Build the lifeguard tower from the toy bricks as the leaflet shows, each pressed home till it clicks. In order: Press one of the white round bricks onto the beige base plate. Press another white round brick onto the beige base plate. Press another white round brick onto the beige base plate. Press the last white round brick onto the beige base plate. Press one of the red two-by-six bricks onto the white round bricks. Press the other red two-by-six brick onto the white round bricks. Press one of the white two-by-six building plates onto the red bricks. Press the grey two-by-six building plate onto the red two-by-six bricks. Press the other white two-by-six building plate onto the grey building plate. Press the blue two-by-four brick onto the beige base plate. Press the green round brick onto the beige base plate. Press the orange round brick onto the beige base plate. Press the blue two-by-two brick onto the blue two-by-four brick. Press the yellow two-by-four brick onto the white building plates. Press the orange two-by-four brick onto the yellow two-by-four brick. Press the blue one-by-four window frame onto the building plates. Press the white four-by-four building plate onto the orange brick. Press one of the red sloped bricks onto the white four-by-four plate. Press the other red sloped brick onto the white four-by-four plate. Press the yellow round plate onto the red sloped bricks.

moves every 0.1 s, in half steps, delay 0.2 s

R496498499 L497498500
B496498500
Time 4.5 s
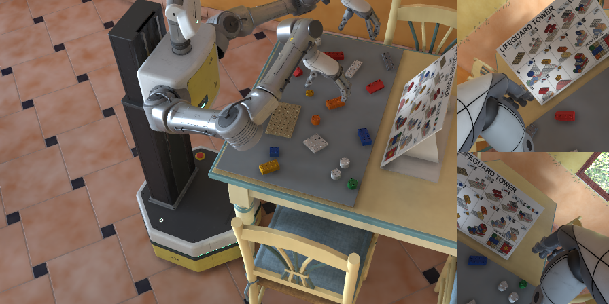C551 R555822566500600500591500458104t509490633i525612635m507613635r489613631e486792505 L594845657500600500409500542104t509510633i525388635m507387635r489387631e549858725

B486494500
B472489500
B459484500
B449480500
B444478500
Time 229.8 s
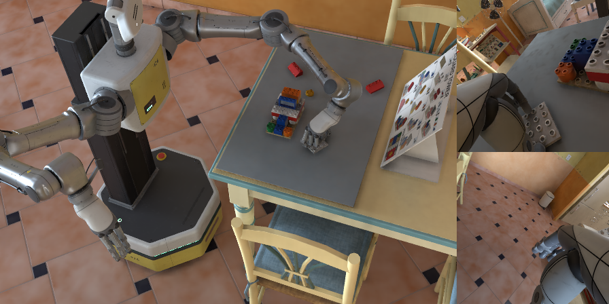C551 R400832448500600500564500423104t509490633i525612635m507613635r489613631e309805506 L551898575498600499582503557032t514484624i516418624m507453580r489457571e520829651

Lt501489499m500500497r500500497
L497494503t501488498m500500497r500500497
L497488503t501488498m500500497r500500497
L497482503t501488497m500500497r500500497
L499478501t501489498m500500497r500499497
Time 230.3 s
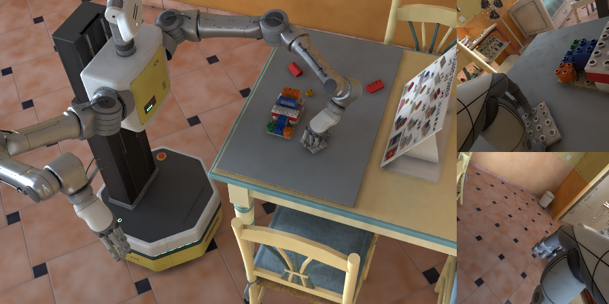C551 R400832448500600500564500423104t509490633i525612635m507613635r489613631e309805506 L551898575498600499582503557031t514483624i517418623m507453575r490457567e520829651

L499472501t501489498m500500497r500499497
L499466501
L499456504t501489498m500500497r500499498
L499452504e494476497
L499468504e496482493
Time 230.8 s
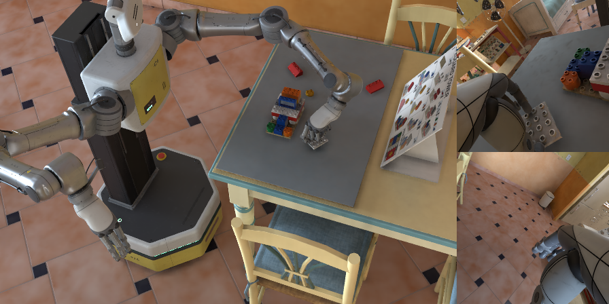C551 R400832448500600500564500423104t509490633i525612635m507613635r489613631e309805506 L551891575498600498582503557031t514483624i517418623m507453571r489456562e520826652

L499486501t501489498m500499499r499499499
hold
hold
L489482525500490500500e507496547
L476462549500482500500e510482595
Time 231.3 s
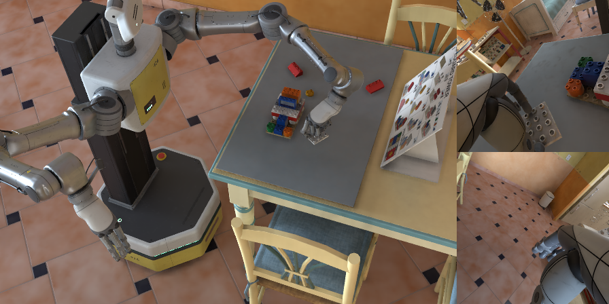C551 R400832448500600500564500423104t509490633i525612635m507613635r489613631e309805506 L551886575498600498582503557031t514483624i517418623m507452568r489454561e519822652

L469446571499474499500e502458622
L463440579497470500500e490446629
L459440583499468501500e480446627
L456446586500466503500e470448623
L457468590500464503500e461456620
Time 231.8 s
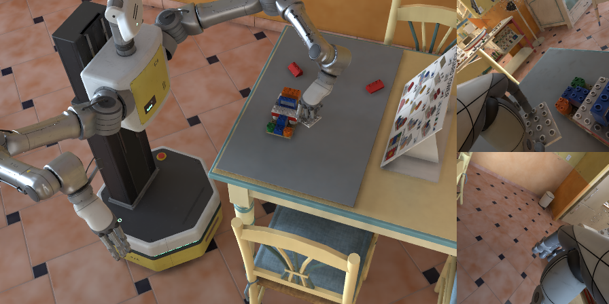C551 R400832448500600500564500423104t509490633i525612635m507613635r489613631e309805506 L544875589499600498570502572031t514483624i517418623m507452568r488454561e520814675

L457486590499464501500
L462498583499468501500
L466500571500474503500
L473502552500482503500
L483506537500486500500
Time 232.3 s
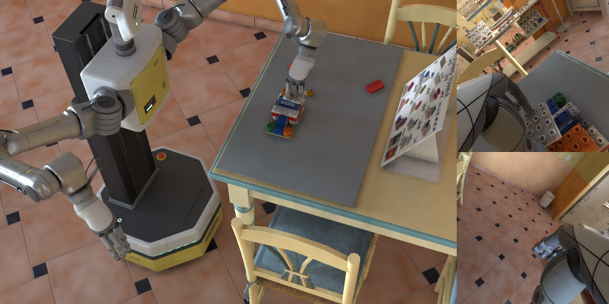C551 R400832448500600500564500423104t509490633i525612635m507613635r489613631e309805506 L534870611500600497545503589031t514483624i517418623m507452568r488454561e509804706

L491506520
hold
L497500503500500503500
hold
hold
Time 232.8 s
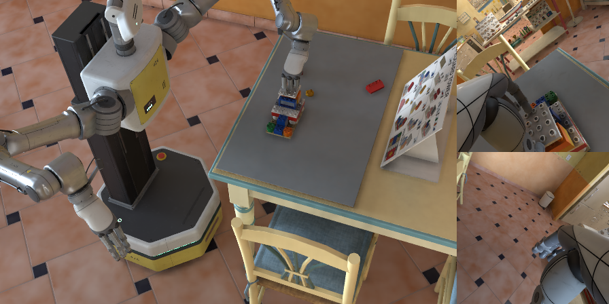C551 R400832448500600500564500423104t509490633i525612635m507613635r489613631e310805506 L531871617499600497537503593031t514483624i517418623m507452568r488454561e504803716

L501508501501500499500
L503516500
L500516500e506502492
L499510501e503498494
L499506501
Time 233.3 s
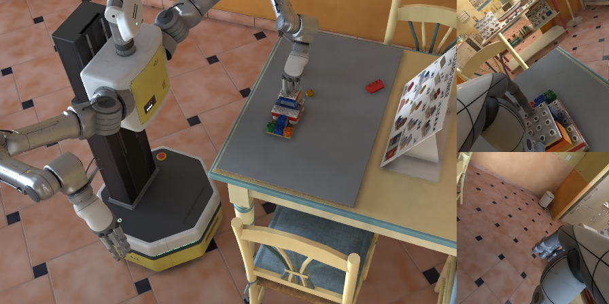C551 R400832448500600500564500423104t509490633i525612635m507613635r489613631e310805506 L531873617499600498537502593031t514483624i517418623m507452568r488454561e505804715

L499506501
hold
L499502501
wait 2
L499504504
L499506504
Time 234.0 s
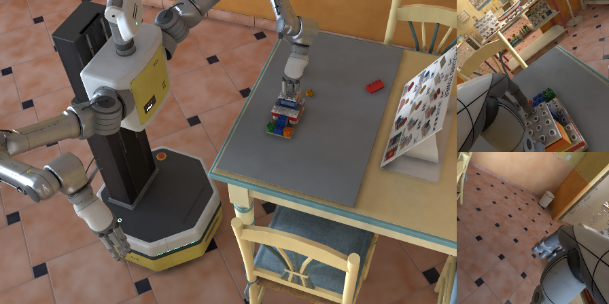C551 R400832448500600500564500423104t509490633i525612635m507613635r489613631e309804506 L531875616499600498537502593031t514483624i517418623m507452568r488454561e505804715

L500502503
L500496503t502491499i500508499
L500494503t501497500i500503500
L499492501t500501500i500499500
L497484503t500501501
L497474503i501499500
L499460501i500498502m500501503r500501503
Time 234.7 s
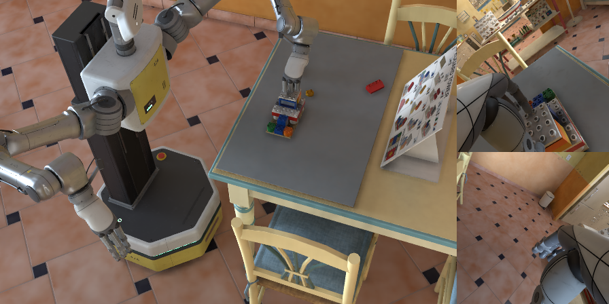C551 R400832448500600500564500423104t509490633i525612635m507613635r489613631e310804506 L531874617499600498537502593032t514483624i517418624m507452568r488454561e505804715

L499454501t500500499m500501506r500501506
L500468503i499499501m500500506r501503507
L500486503m500500507r501501506
Lm500500506r501501505
Lm500501505r500500503
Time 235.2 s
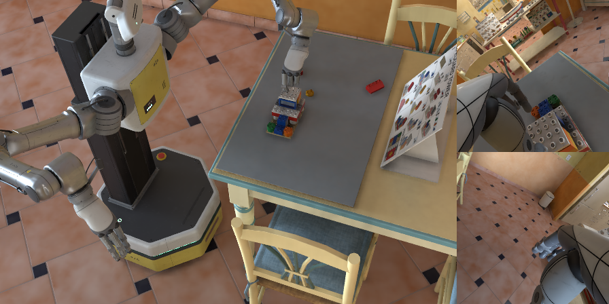C551 R400832448500600500564500423104t509490633i525612635m507613635r489613631e309804506 L531866617499600498537502593033t514483624i517416625m507452574r489456567e504802716

hold
Lt499502503i500496504m500500505
Lt498509508i502487509m499495524
Lt496519510i503478510m498470547
Lt496522506i506481506m500444549
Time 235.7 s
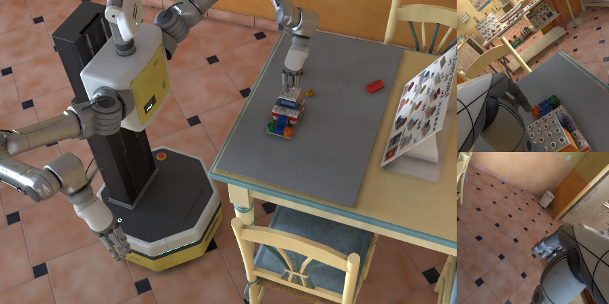C551 R400832448500600500564500423104t509490633i525612635m507613635r489613631e309804506 L531866617499600498537502593035t514485626i516413628m507453582r489457571e504802716

Li506487501m501445530
Li506494499m502461509
Lt499504499m501483500
hold
Lt500497501i501500500m500503500
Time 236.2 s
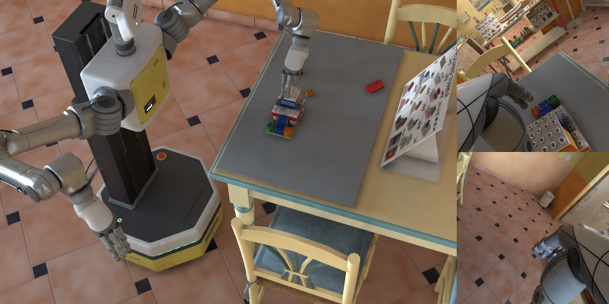C551 R400832448500600500564500423104t509490633i525612635m507613635r489613631e309804506 L531866617499600498537502593101t509508633i524389635m506392636r489457571e504802716

L500500508t501492501i501502500m500508500
L504502513501502499500t502489501i500506500m500511500e497496500
L504502516t502489500i500507499m500511500
L506502514t501491499m500511500
L506502517t501491500i500505499m500511500
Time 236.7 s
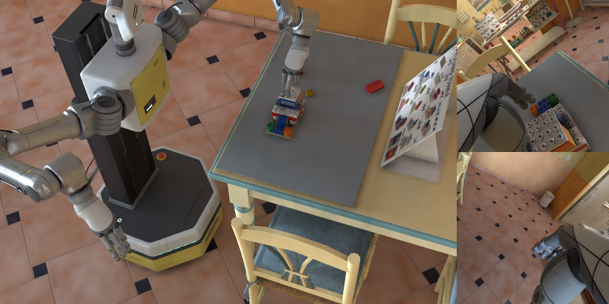C551 R400832448500600500564500423104t509490633i525612635m507613635r489613631e310804506 L532866618500600498538502593087t510500634i525396637m507398635r489457571e503801716

L504504516501502499500t502491500i500507500m500511500
L504502513t502490500i500510500m500511500
L503502511t502490500i500511500m500511500
L503500511t502490500i500511500m500511500
L503500511500502500500t501491500i500511500m500505500
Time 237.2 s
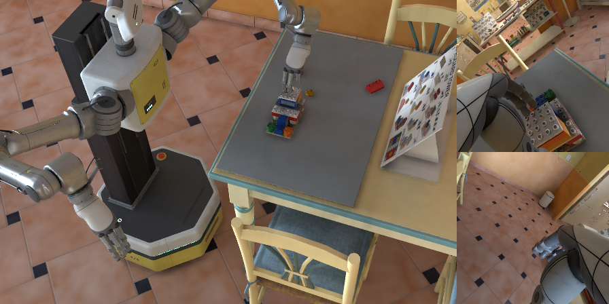C551 R400832448500600500564500423104t509490633i525612635m507613635r489613631e310805506 L533867621500600499539501592058t513486634i525407635m506415635r489457571e503802717

L504500510t501492500i500511500m500505500
L503502508t500498500i500505500
L501500507503500500500t500498500i500505500
Lt500498500m500502500
Lt501487497i500507498m500506498r500500498
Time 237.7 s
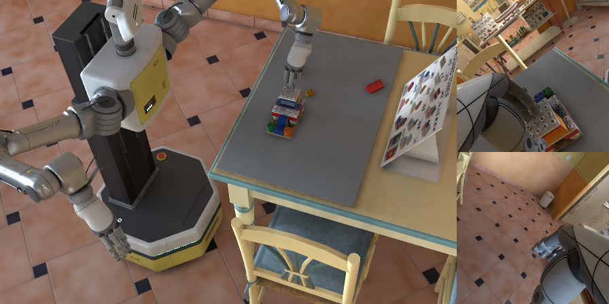C551 R400832448500600500564500423104t509490633i525612635m507613635r489613631e310805506 L534868623500600499540501592036t514475634i525422636m506425635r489457571e503803718

Lt500499500i500502500m501500500r500500501
Lm500499500r500500501
hold
L499506501
L499516501497500500500
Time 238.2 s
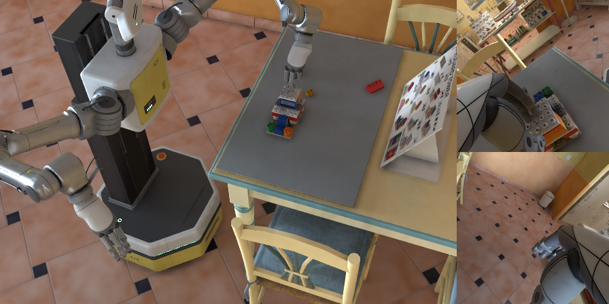C551 R400832448500600500564500423104t509490633i525612635m507613635r489613631e310805506 L534868623500600501540500592030t515472634i525426635m507426635r489457571e503802718

L499522501
L497520503
L497516503
L497518503
L500522503
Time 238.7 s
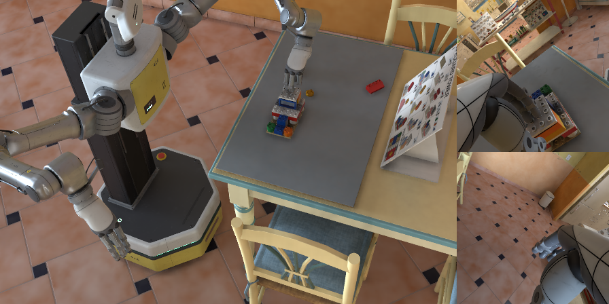C551 R400832448500600500564500423104t509490633i525612635m507613635r489613631e310805506 L534871623500600499540501592031t515473634i525426635m506426635r489457571e503804718

L501528504i501497501m500498501
L501534507e506504494
L501538507i501495502m501497502
L501540507i501494502m501496502
Lm501495503
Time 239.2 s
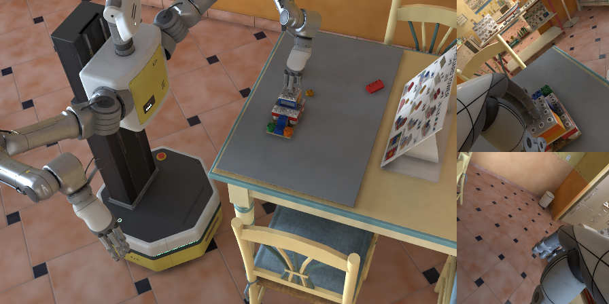C551 R399832448500600500564500423104t509490633i525612635m507613635r489613631e310804506 L534872623500600497540503592029t515473634i525429634m506428634r489457571e504805718

Li501492503
Li501491503m500494503
Lm500493503
L501528507i502490503
L501516507i502489504m501492504
L500506506
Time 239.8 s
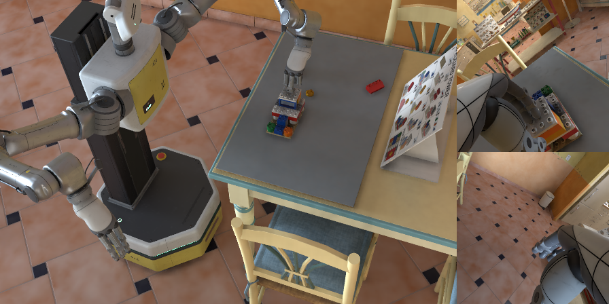C551 R399832448500600500564500423104t509490633i525612635m507613635r489613631e310804506 L534872622499600496539504592029t515474634i525429634m507428634r489457571e504805718

L499498504i502490503
L497488503
L496478501i500498500m500496501
L496468501i499506498m499500499
L497462503i498507498m499504498
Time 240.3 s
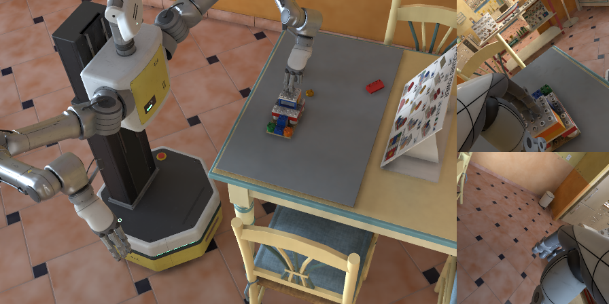C551 R400832448500600500564500423104t509490633i525612635m507613635r489613631e310805506 L534871623499600499539501592038t515474634i527418638m508421638r489457571e503804718

L500468503m500505498e496484496
hold
hold
hold
hold
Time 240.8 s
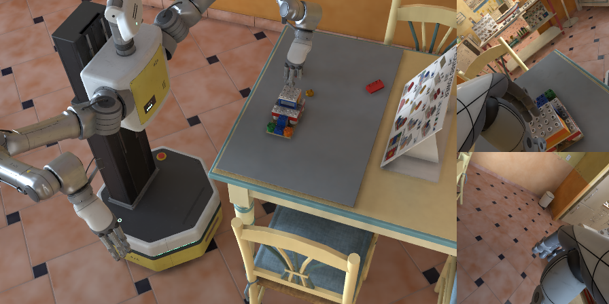C551 R400832448500600500564500423104t509490633i525612635m507613635r489613631e309804506 L534864623500600499540501592033t515474634i525425636m507425635r489457571e502801718

Lt500501500i500499500
Lt499508502i499489502m499510494
Lt496521502i496479502m498524476
Lt495527500i493470499m499525459
Lt496526498i493475497m500515458
Lt497518497i495484497m501504470
Li497493498m501502488
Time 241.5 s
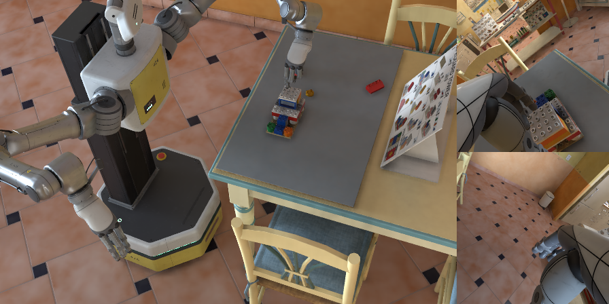C551 R400832448500600500564500423104t509490633i525612635m507613635r489613631e310804506 L534864623500600499540501592049t511492636i522404638m505448612r489457571e502801718

Lm500501494
hold
L501500516500492500500t501497501i500502501
L510504541500478500500t501493500i500504500
L514508562500468500500t502490500i500508500
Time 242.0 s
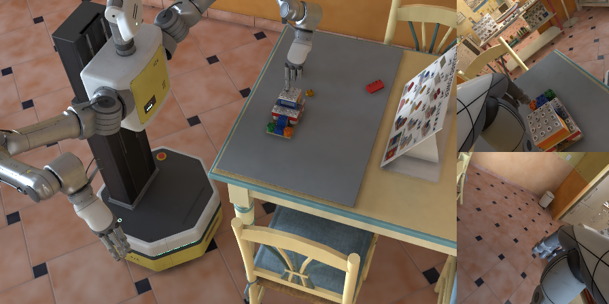C551 R400832448500600500564500423104t509490633i525612635m507613635r489613631e310804506 L534864623500600499540501592072t509510633i516391635m506453581r489457571e502801718

L515512572500464500500t502490500i500509500
L515516572500462500500t500496501i500505501m500500499
L513522572500462500500t501484501i501517501m501500497r500500497
L510528572500462500500t500498500i500502500m501500500r499500500
L507534572501462499500t500493500i500505500m500500499r500500499
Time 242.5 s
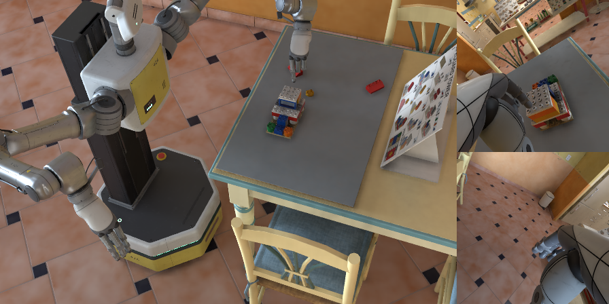C551 R400832448500600500564500423104t509490633i525612635m507613635r489613631e309804506 L538867637500600500514500599055t511498634i516400636m506453581r489457571e493803731

L505540574501462499500t501482498i501516498m500500497r500499498
L503544574500462500500t500503499i500496499m500500501r501500501
L500542571499462499500t499508499
L498540566500466497500
L498534558501472499500
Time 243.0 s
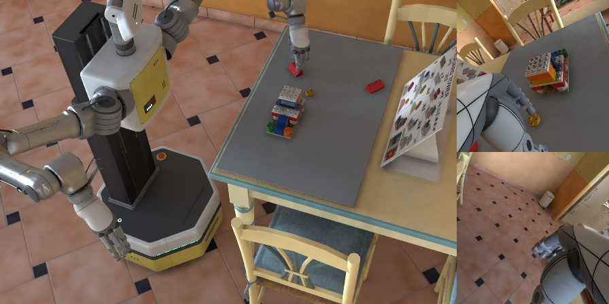C551 R400832448500600500564500423104t509490633i525612635m507613635r489613631e310804506 L540876656499600500479500598030t513482634i517417636m507453578r489456569e480807745

L497528545500478500500
L497518528500484500500
L497508514
L499500504
hold
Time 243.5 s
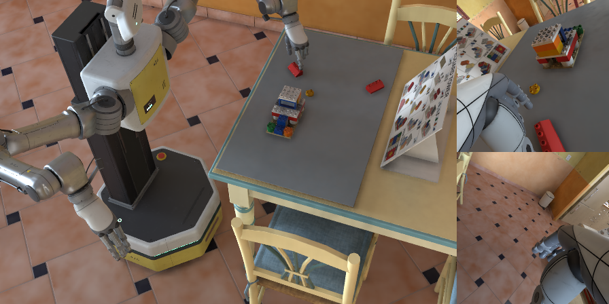C551 R400832448500600500564500423104t509490633i525612635m507613635r489613631e310804506 L540885669500600499456500590052t511496634i516403635m507453581r490457571e471810752

hold
hold
hold
L497498500
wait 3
L501528499
L500554497
